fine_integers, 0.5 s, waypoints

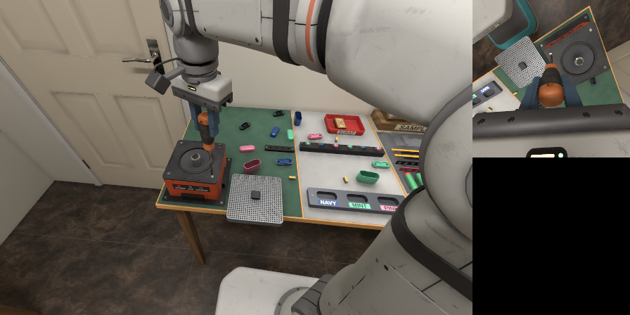R 352 277 275, 0 0 -100, 41 91 0, 31. Base. Head 8 48. Camera 2 161 579, 66 9 -74, 14 -99 0
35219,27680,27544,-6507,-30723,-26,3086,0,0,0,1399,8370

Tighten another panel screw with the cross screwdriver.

35195,28011,27529,11447,-29242,-49,2160,2,0,-5,1399,8378
